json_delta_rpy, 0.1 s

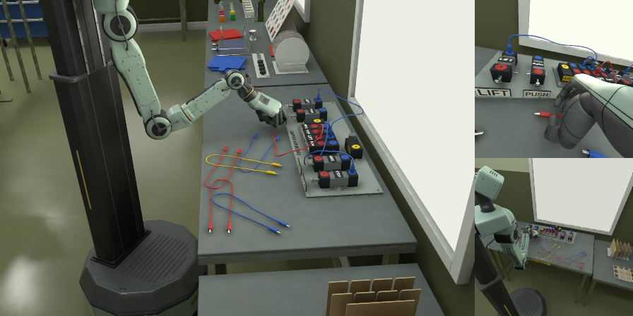R 487 368 20, -1 33 -95, 100 5 0, 11, tips 22 35 128, 23 78 130, 8 52 89, -13 48 79. Base. Camera 1178 -1266 906, -40 76 -51, 89 45 -4

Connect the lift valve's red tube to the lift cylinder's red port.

{"arm": {"position": {"x": 0.0, "y": 2.8, "z": -7.4}, "rotation": {"roll": 0.0, "pitch": 0.1, "yaw": -0.3}}}
